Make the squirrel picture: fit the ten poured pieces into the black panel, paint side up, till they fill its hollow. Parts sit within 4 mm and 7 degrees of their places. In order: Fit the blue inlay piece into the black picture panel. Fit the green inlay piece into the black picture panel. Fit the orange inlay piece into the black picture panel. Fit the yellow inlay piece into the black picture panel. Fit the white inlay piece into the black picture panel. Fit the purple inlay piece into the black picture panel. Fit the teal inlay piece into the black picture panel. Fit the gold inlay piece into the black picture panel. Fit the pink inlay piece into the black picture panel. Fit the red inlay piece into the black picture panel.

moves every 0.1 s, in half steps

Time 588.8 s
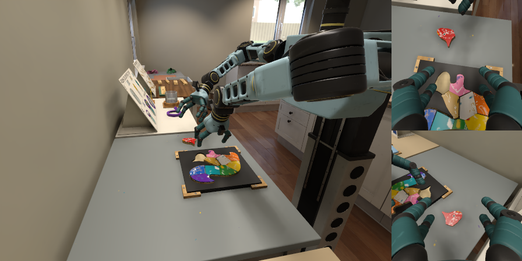C524 R493575459458559431415500552088t519447631i519552631m481553631r481448631e570513543 L513581420483585550595500532079t519548631i519452631m481452631r481551631e548507326

R494566462505460499500 L504438396513474505500r500497500
R495556465504464500500 L509460376517468507500
R497548473503472499500 L510476367518466508500
R498540480503482499500 L509484364518466508500
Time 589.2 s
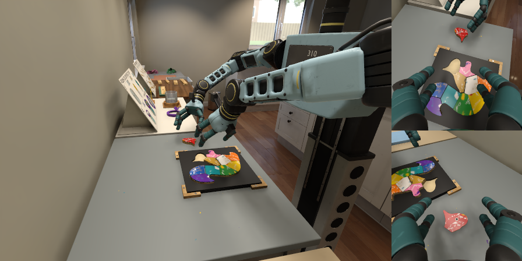C524 R492586453474560425405500532089t519447631i519553631m481553631r481448631e562525539 L513572401470579553588500548080t519548631i519452631m481452631r481548631e564505307

R499526490502490501500 L509486364517466510500
R500512496502496501500 L509486364515464511500
L509486364514464512500
L511488365514464512500
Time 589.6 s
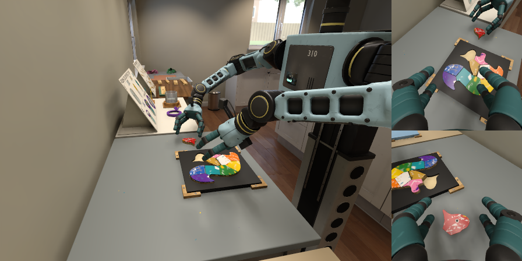C524 R492589451478561424404500528089t519447631i519553631m481553631r481448631e560528537 L514569378454571553576500565080t519548631i519452631m481452631r481548631e589509294

L509488364515464513500
L510488367513464514500
L509488376511466513500e622524505
L508488389508470514500e601524512
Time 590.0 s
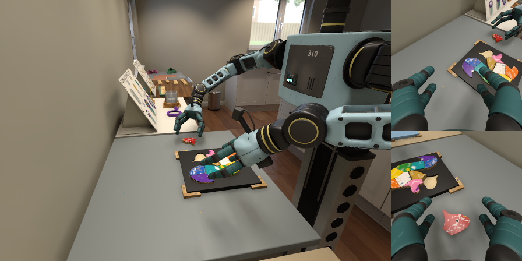C524 R492589451478561424404500528089t519447631i519553631m481553631r481448631e560528537 L515567355438563547561500579080t519548631i519452631m481452631r481548631e613513292

L505488411507476511500e578522513
L504490433504482509500
L504494461
L504496481501494503500
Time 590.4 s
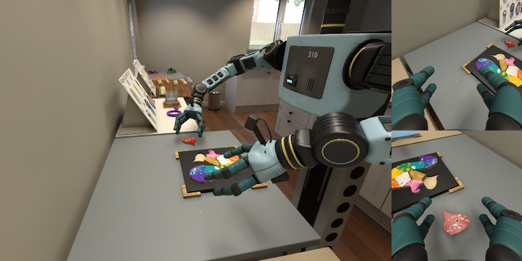C524 R492589451478561424404500528089t519447631i519553631m481553631r481448631e560529537 L515565342430558542551500586080t519548631i519452631m481452631r481548631e624517293

hold
hold
hold
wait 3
L501500503
